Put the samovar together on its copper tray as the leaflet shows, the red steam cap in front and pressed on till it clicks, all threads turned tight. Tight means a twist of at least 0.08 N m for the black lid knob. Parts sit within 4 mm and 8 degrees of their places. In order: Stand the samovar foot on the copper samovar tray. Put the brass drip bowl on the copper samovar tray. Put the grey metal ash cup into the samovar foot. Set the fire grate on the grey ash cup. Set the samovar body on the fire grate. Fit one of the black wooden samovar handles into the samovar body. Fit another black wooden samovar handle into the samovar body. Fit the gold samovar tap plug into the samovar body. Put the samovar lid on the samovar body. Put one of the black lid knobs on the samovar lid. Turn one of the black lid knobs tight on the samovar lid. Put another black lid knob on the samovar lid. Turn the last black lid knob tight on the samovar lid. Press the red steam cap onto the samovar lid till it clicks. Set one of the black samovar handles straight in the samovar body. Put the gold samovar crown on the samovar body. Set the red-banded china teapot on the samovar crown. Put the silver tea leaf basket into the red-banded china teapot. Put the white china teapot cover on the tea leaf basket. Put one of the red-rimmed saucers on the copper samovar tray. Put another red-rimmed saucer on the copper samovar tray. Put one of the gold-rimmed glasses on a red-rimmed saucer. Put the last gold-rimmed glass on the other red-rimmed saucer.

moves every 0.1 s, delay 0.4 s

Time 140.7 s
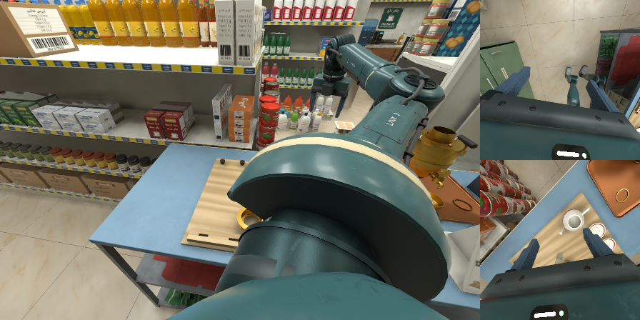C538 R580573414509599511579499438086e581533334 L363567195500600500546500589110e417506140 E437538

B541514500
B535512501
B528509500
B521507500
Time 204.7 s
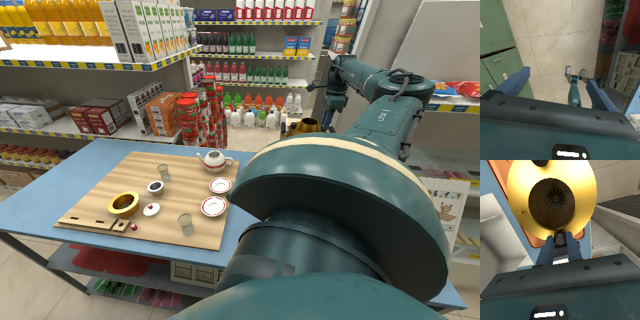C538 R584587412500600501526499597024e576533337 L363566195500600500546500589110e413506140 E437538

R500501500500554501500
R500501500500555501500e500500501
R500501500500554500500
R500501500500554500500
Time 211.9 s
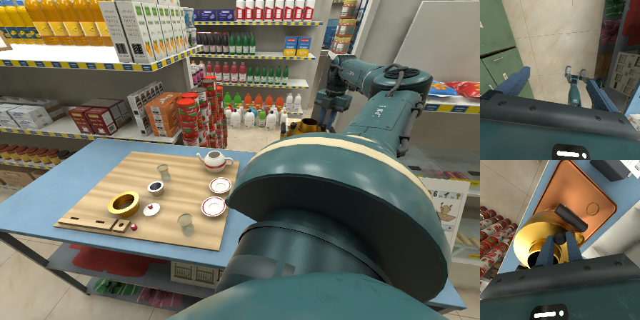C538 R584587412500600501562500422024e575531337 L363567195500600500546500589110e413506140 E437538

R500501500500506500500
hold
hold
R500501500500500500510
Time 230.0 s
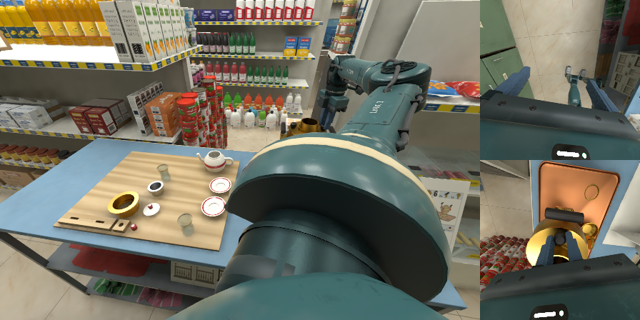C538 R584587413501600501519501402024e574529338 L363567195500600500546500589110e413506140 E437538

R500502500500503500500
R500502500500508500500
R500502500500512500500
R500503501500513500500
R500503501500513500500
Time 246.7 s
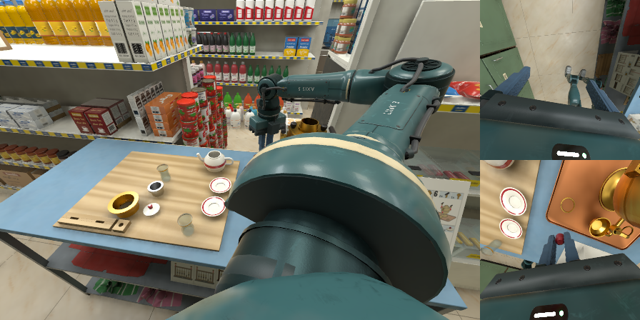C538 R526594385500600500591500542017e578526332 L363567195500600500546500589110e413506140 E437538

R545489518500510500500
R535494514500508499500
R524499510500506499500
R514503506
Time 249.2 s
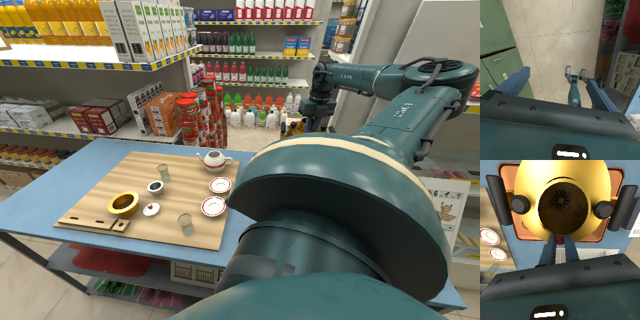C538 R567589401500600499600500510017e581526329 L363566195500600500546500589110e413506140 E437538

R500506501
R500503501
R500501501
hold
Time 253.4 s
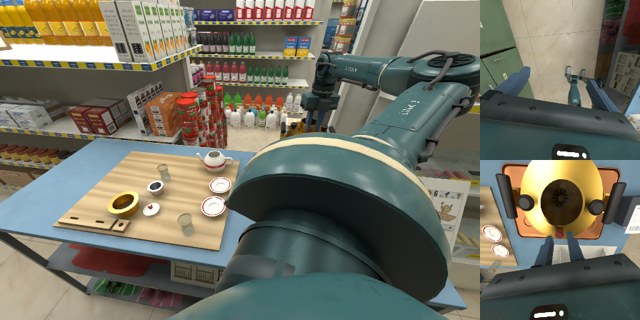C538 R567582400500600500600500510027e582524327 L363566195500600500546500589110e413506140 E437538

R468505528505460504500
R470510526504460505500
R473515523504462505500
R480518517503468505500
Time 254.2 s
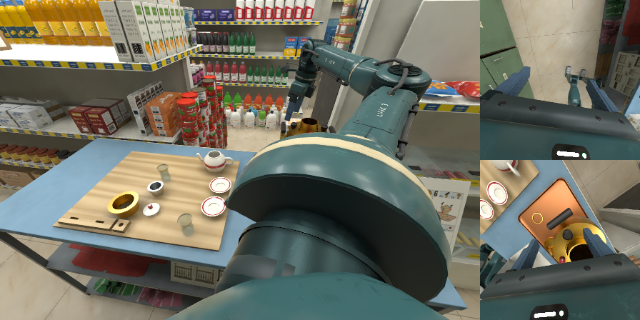C538 R549577416487599507550501587086e572531340 L363566195500600500546500589110e413506140 E437538

R500503500500498500500
hold
hold
hold
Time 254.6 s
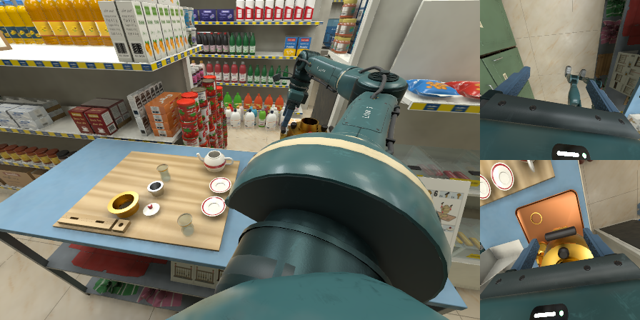C538 R545584419480598504521500598086e568534343 L363566195500600500546500589110e413506140 E437538

hold
R500505500
R500510500500499500500
R500513501
R500514500
R500513500
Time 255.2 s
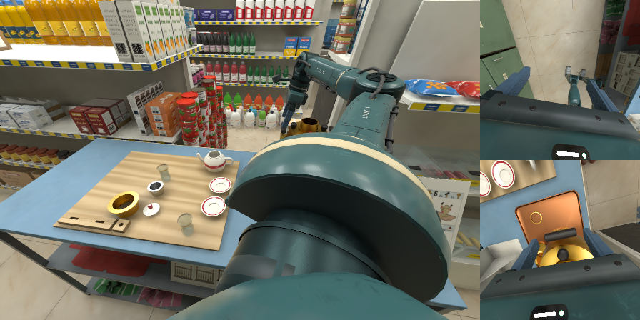C538 R545585419480598504520500598086e568534343 L363566195500600500546500589110e413506140 E437538

R500511500
R500508500
R500505500
hold
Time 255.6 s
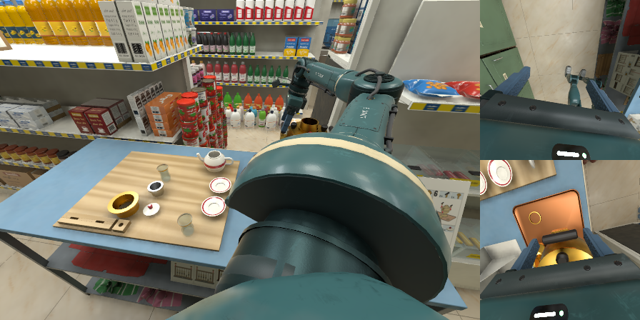C538 R545590420480598504519500598086e568535343 L363566195500600500546500589110e413506140 E437538

hold
R500500500500500500478
hold
hold
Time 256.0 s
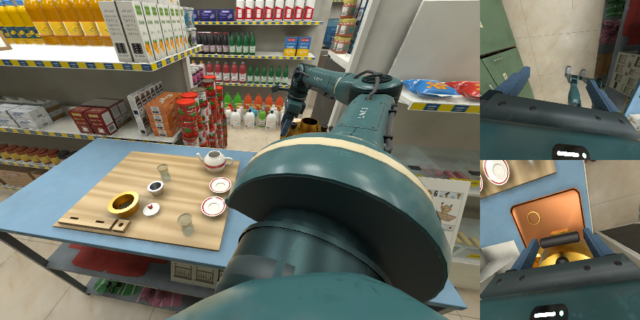C538 R545593419480598504519500598086e568535343 L363566195500600500546500589110e413506140 E437538

hold
hold
R500500499
R500500499500499500493
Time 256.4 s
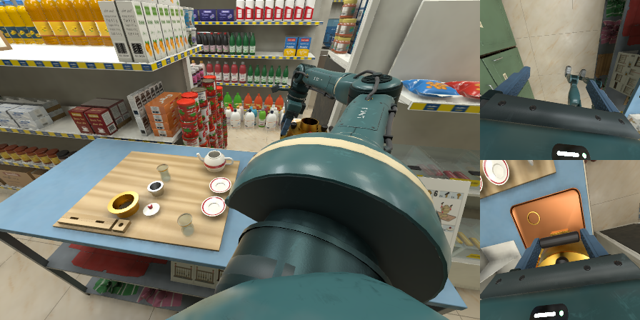C538 R545593420480598504519500598071e568535344 L363566195500600500546500589110e413506140 E437538

R500500498
R499500497
R499500497500499500504
hold
R500500498
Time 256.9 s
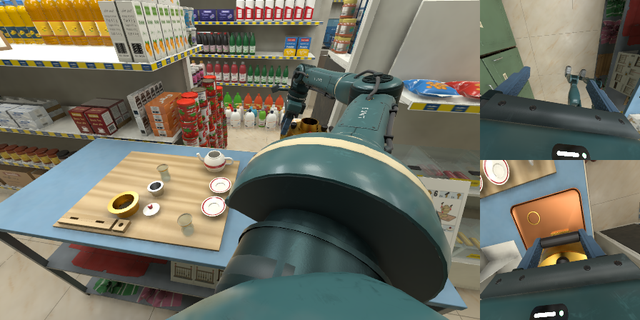C538 R545593419480598504518500598069e568535343 L363566195500600500546500589110e413506140 E437538

hold
hold
R500500499
hold
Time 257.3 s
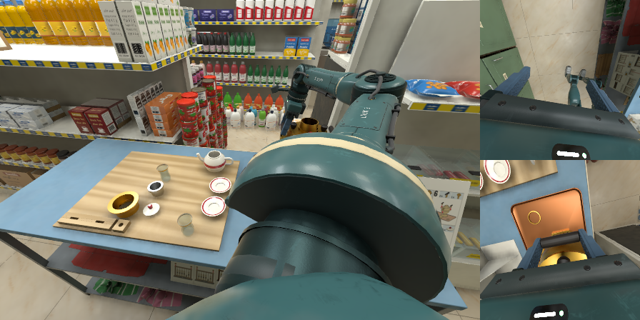C538 R545593418480598504517500599069e569534343 L363566195500600500546500589110e413506140 E437538

hold
hold
R500500499500500500513
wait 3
R500498501
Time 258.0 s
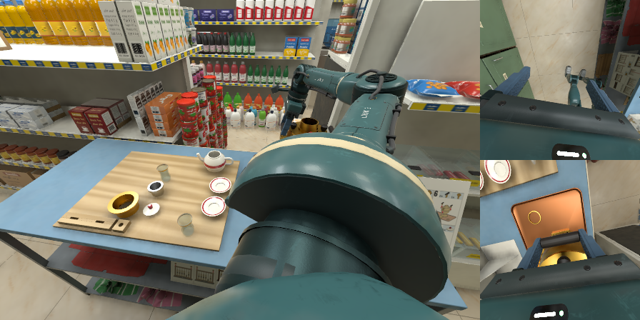C538 R545593418480598504517500599069e569534342 L363566195500600500546500589110e413506140 E437538

R500494501
R500488501
R500481501
R493480497500500501528e502499498
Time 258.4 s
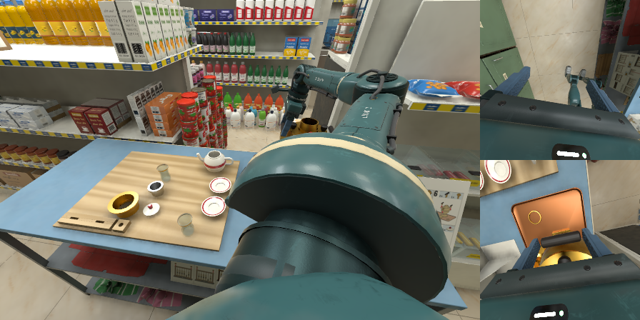C538 R545593418480598504517500599082e570534342 L363566195500600500546500589110e413506140 E437538

R479484491e505500495
R464496486500500502500
R454510482500500503500
R449522480501500504500
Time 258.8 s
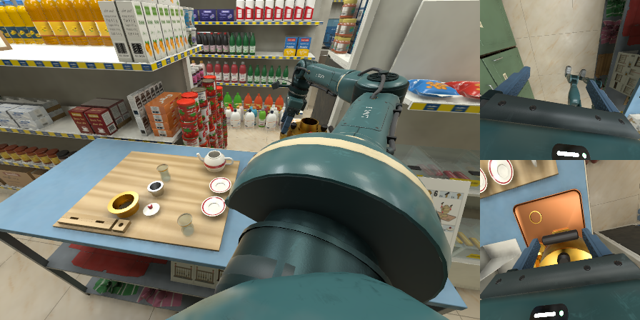C538 R545589418480598504517500599082e569534342 L363566195500600500546500589110e413506140 E437538

R448527479501499504500
R449529480500500503500
R449530480500500503500
R449530480500500504500
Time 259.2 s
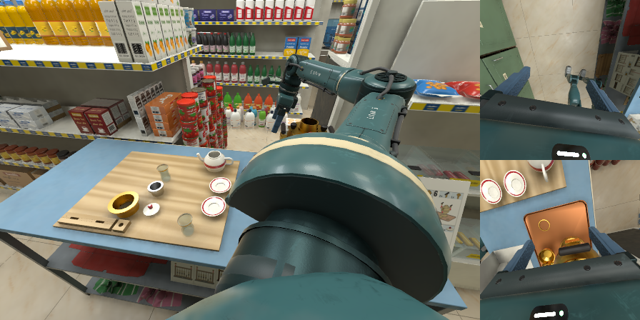C538 R532587413477597504517500599110e571533341 L363566195500600500546500589110e413506140 E437538

R449530480500500504500
R449529480500500504500
R449526480501499503500
R448523479501499503500
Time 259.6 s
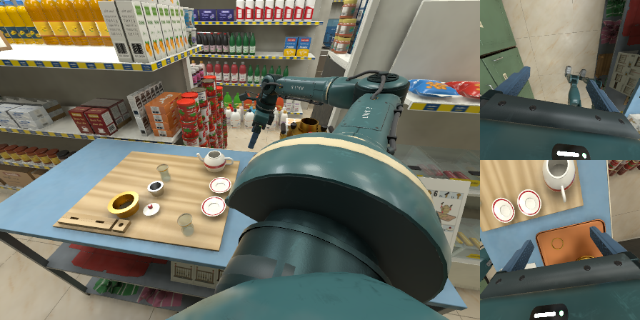C538 R510599405473596505517500599110e569534343 L363566195500600500546500589110e413506140 E437538

R446522478501500504500
R446519479501500504500
R444517478500500503500
R443514478500500503500
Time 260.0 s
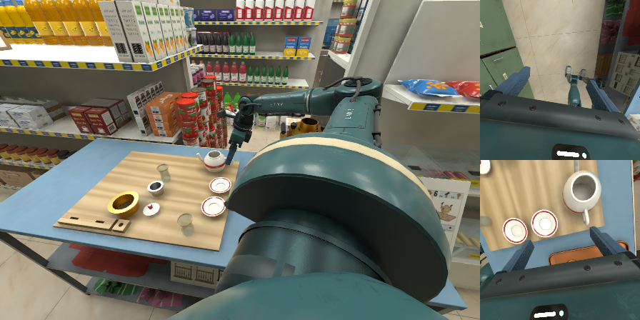C538 R488611396468595505517500599110e562538348 L363566195500600500546500589110e413506140 E437538

R444511478501500504500
R444508478501500504500e462515509
R442506477501500503500
R442504478501500503500
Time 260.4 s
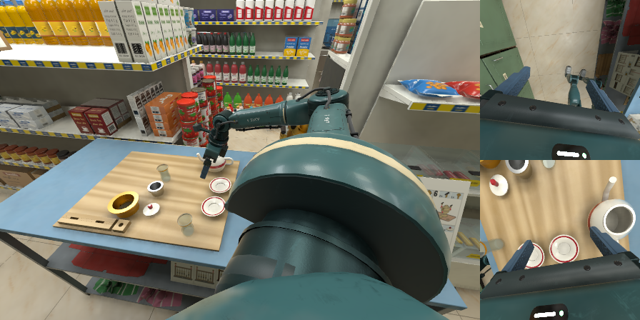C538 R465619387464593506516501599110e550546354 L363566195500600500546500589110e413506140 E437538

R444504477500500503500
R443503477501500504500
R442503477501500504500
R445504478501500504500
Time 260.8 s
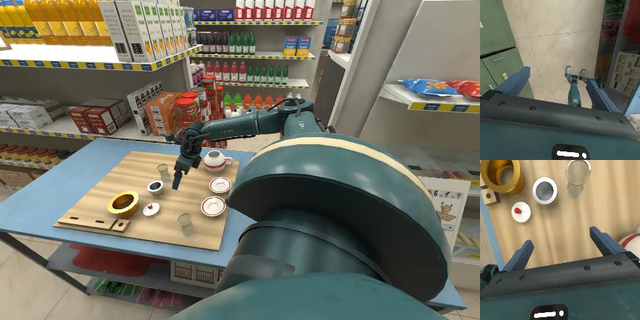C538 R441623378459591506516500599110e533553358 L363566195500600500546500589110e413506140 E437538

R447505479
R453507481501500503500
R462507485
R474508490500500502500
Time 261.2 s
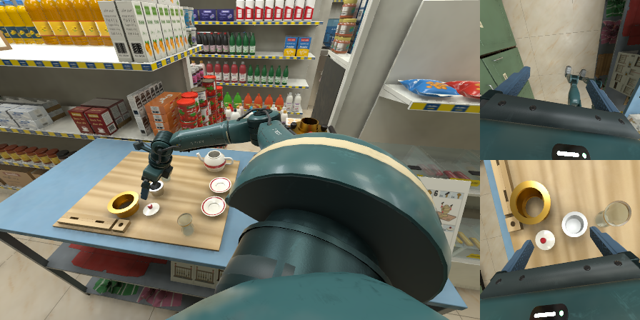C538 R417625368455589507516500599110e514560358 L363566195500600500546500589110e413506140 E437538

R485507494500500502500
R493506497
hold
hold
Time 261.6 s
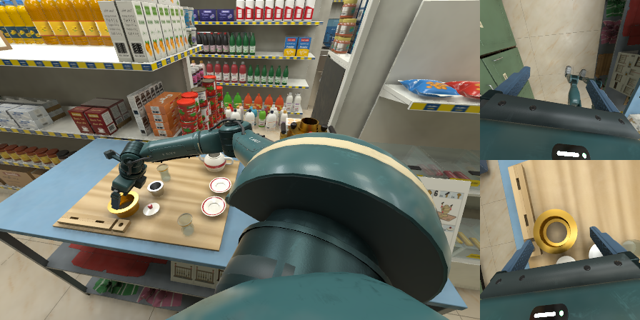C538 R397628360452587508516500599110e496564353 L363566195500600500546500589110e414506140 E437538

hold
hold
hold
R500504501
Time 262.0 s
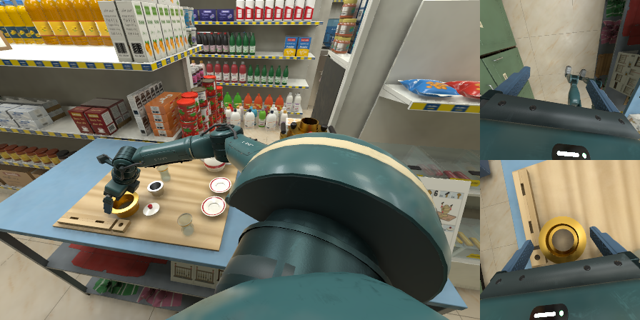C538 R392630359451587508516500599110e493566351 L363566195500600500546500589110e413506140 E437538

R500508501
R500511501
R500511501
R500511500
R500510500
R500508500
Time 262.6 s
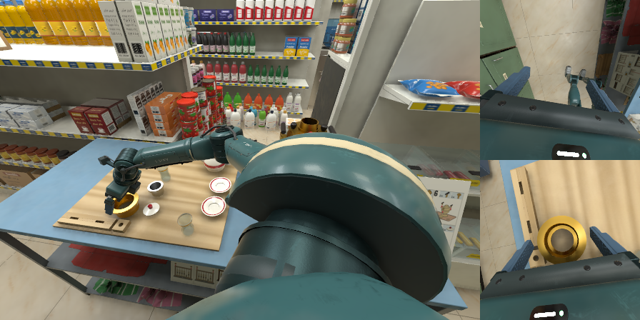C538 R392632359451587508516500599110e492567350 L363566195500600500546500589110e413506140 E437538

R500505500500500500486
hold
hold
hold
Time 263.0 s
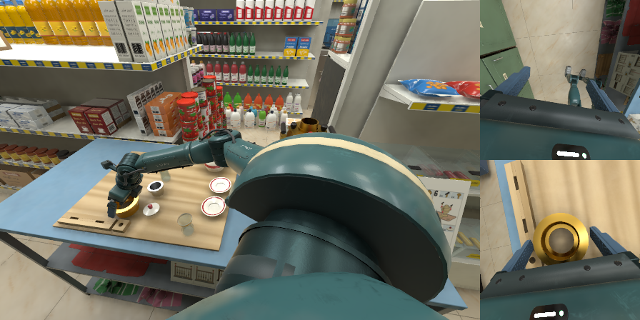C538 R393637359451587508516500599110e492569349 L363566195500600500546500589110e413506140 E437538

R500499500
R500494500500500500493
R501486500
R504474502500501500500
R510464504500503500500
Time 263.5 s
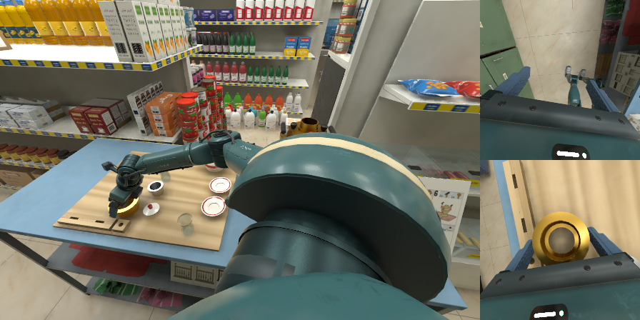C538 R392637359451587508516500599102e491569349 L363566195500600500546500589110e413506140 E437538

R522457508500504500500
R535457511500504500500e537475518
R546462515500504500500
R552469517500504499500
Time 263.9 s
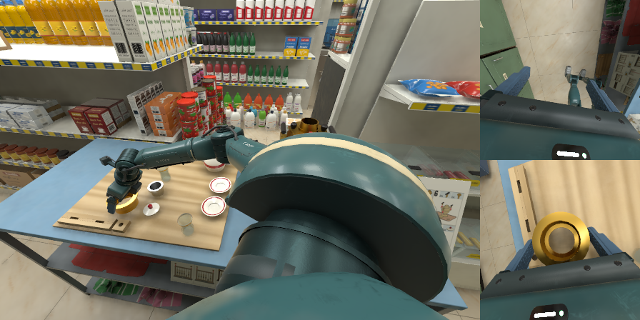C538 R394630359451587508517500599102e493567350 L363566195500600500546500589110e414506140 E437538

R556474518500505499500
R557478518499505500500
R558481519499505500500
R559482520500504500500
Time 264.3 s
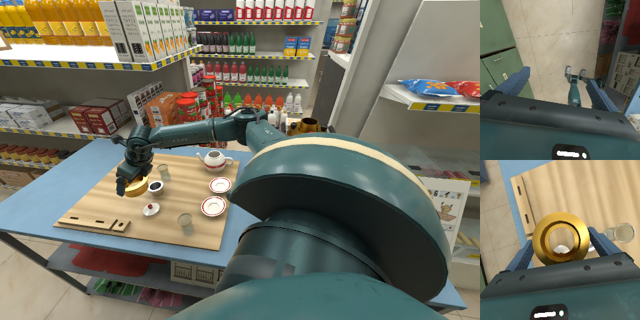C538 R409613364451587512523500597102e508558357 L363566195500600500546500589110e413506140 E437538

R559482519500504499500
R559482519500504499500
R559482519500505500500
R559482519500505500500
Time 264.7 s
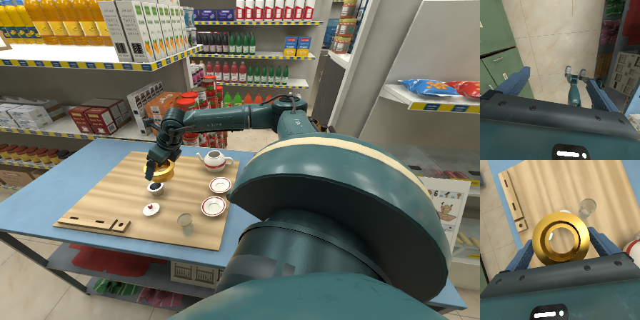C538 R433604372452587515530500595102e531551359 L363566195500600500546500589110e413506140 E437538

R558482519500505500500
R558482519500505500500
R559482520500505500500e536488472
R559481520500504499500e535492470
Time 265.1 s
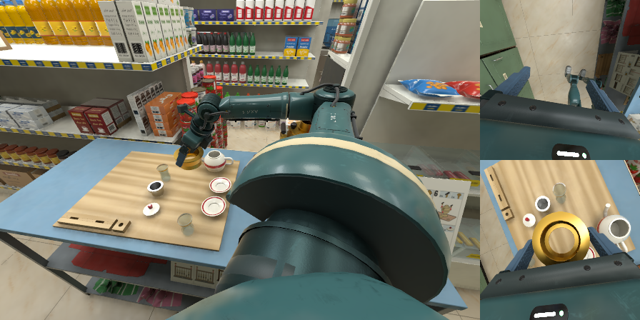C538 R458597380453587518537500593102e553543353 L363566195500600500546500589110e413506140 E437538

R558482519499504500500e528493472
R559482519499505500500e526496472
R559481519500505500500
R557482518500505500500
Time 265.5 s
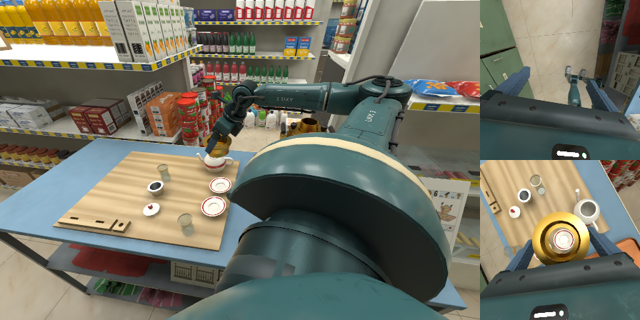C538 R482589388455586521543500590102e571536341 L363566195500600500546500589110e413506140 E437538

R558483519500505499500
R557482519500505499500
R557481519500505500500
R557482519500504500500e506503490
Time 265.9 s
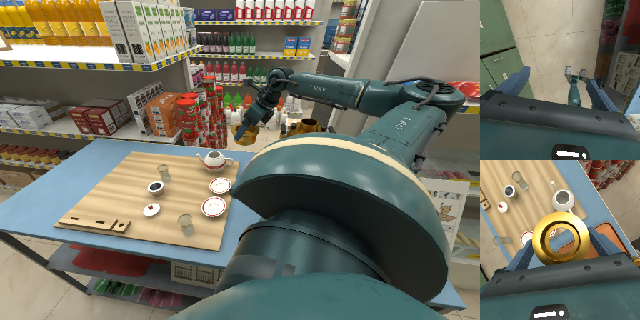C538 R507582395456586524549501587102e582535329 L363567195500600500546500589110e413506140 E437538

R558483519501505500500e503503496
R557484519501505500500e501502499
R557487518500505500500
R553491517500504499500
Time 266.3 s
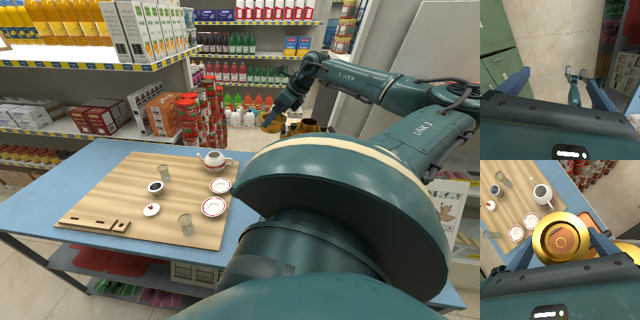C538 R531574403458587527555501584102e587534322 L363567195500600500546500589110e413506140 E437538

R544499515500504499500
R533505512
R520510507500502500500
R509510503
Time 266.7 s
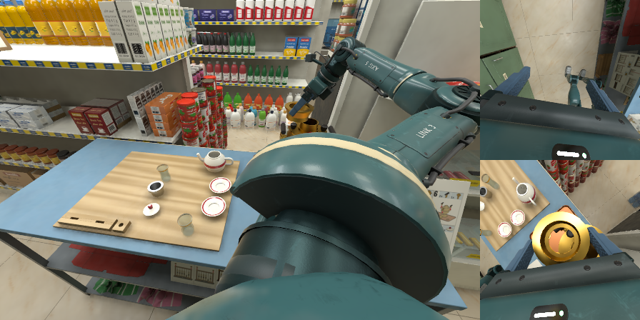C538 R556568411459586530560501580102e588534321 L363566195500600500546500589110e413506140 E437538

R502506501
hold
hold
hold
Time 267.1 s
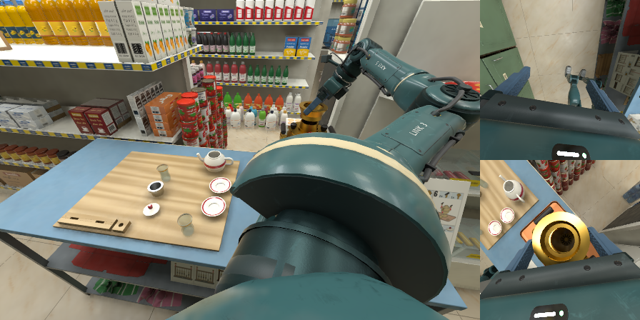C538 R568569415461586531563501578102e586535324 L363566195500600500546500589110e413506140 E437538

hold
R500501500
R500503500500501500500
R500504501
R500504500
R499504500501500500500
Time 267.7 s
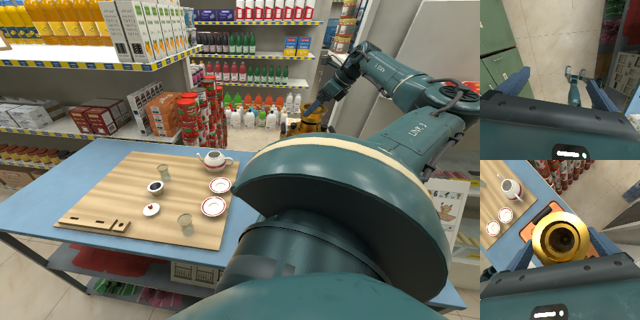C538 R568571415461587531563500578102e586535324 L363567195500600500546500589110e413506140 E437538

R499505500
R500505500
R500505500
R500505499
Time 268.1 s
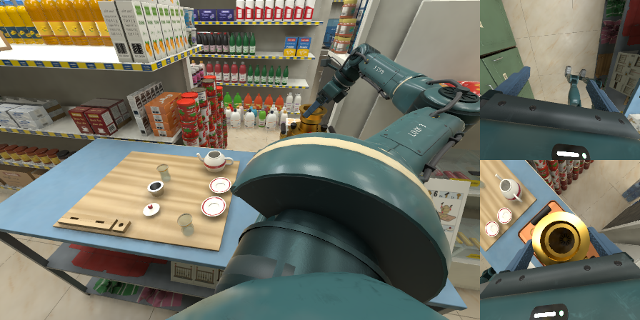C538 R568573416461587532564500577102e586536324 L363567195500600500546500589110e413506140 E437538

R500505499
R500505500
R500504500
hold
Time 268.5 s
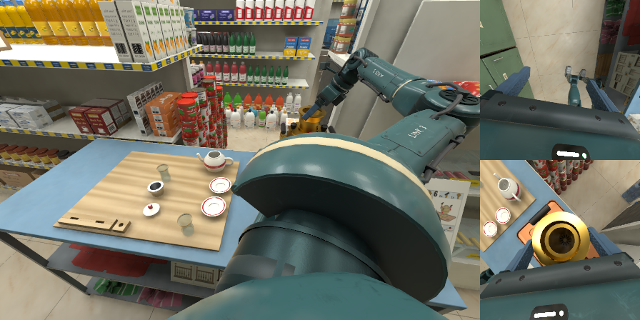C538 R568575416461586532564500577102e587537323 L363567195500600500546500589110e413506140 E437538

R501502500
hold
R500500500
hold
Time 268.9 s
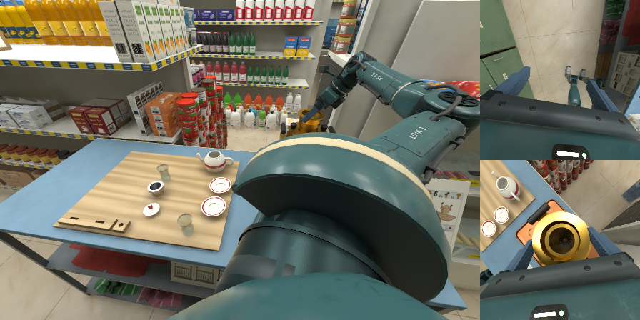C538 R568577416461586532564500577102e587537323 L363567195500600500546500589110e413506140 E437538

hold
hold
hold
hold
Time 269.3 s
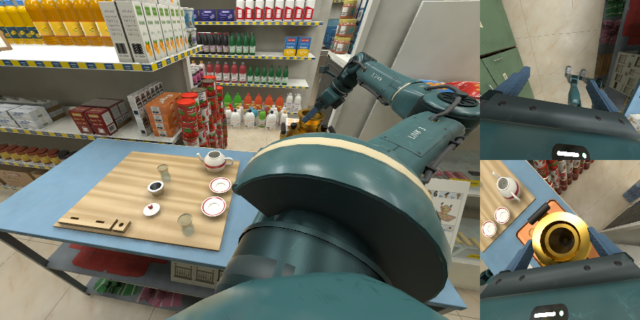C538 R568577416461586532564500577102e587537323 L363567195500600500546500589110e413506140 E437538

R501500500
R501500500500500499510
R501500500
R500500500500500500500
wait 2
R500497500
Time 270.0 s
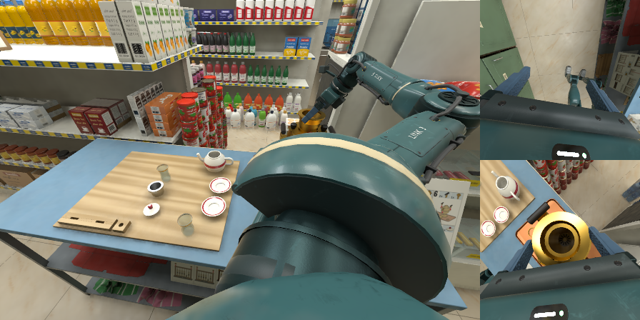C538 R568577416462587532564500577110e587537323 L363567195500600500546500589110e413506140 E437538

R500493500
R500487500
R497483501
R485484506
R469489511
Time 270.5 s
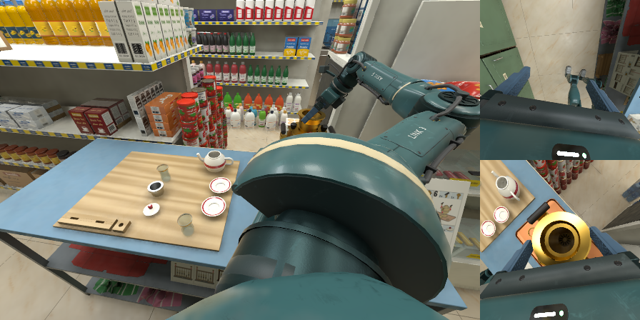C538 R568577415461586532564500577110e587537323 L363567195500600500546500589110e413506140 E437538

R455504516
R447518519
R444528520
R444531518
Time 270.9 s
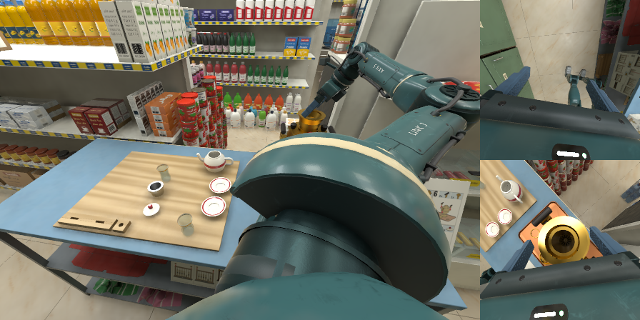C538 R566571417461586532564500577110e585534325 L363567195500600500546500589110e413506140 E437538

R444531514e480510523
R444531510
R442531506500499500500
R443532502
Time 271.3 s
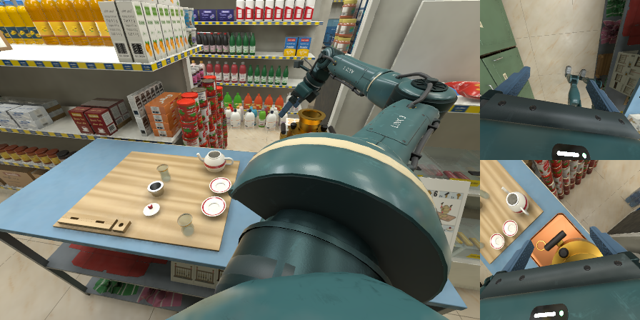C538 R548575423462587532564500577110e579535333 L363567195500600500546500589110e413506140 E437538

R443532498
R444531494
R443531489
R443530487
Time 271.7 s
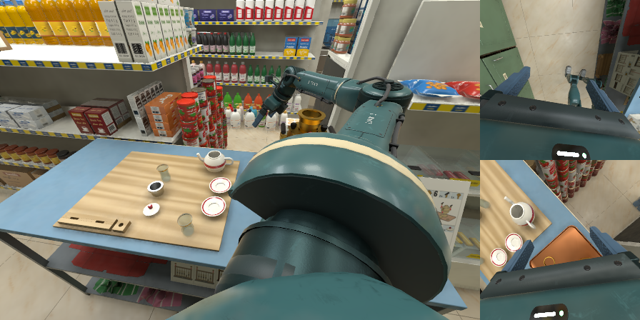C538 R521590429462587532563500577110e570538342 L363566195500600500546500589110e413506140 E437538

R445530487
R450529488
R458527489
R468523492
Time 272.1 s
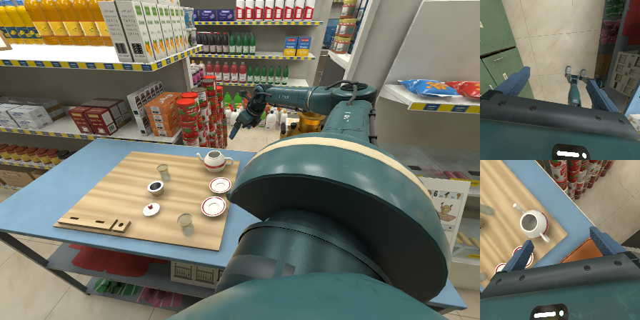C538 R498603427462587531563500578110e561541349 L363566195500600500546500589110e413506140 E437538

R480517495
R490512497
R496506499
hold
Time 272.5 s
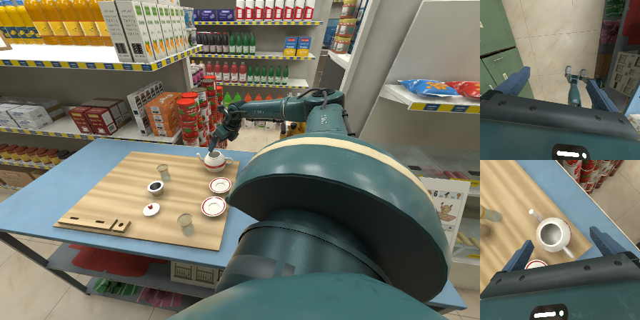C538 R476616421462587531563500578110e549546355 L363566195500600500546500589110e413506140 E437538

hold
hold
hold
R500504500500499500500
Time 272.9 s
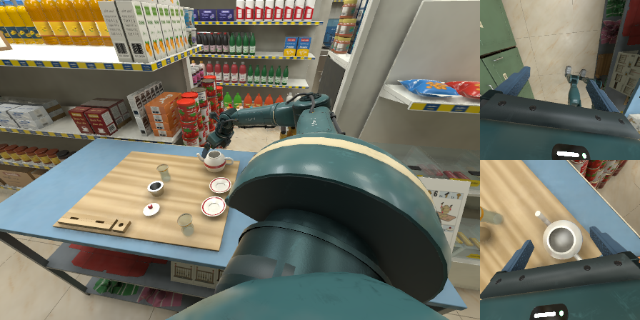C538 R470621420462587531563500578110e544548356 L363566195500600500546500589110e413506140 E437538

R500508500
R500513500
R500516500
R500518500
R500518500
R500518500
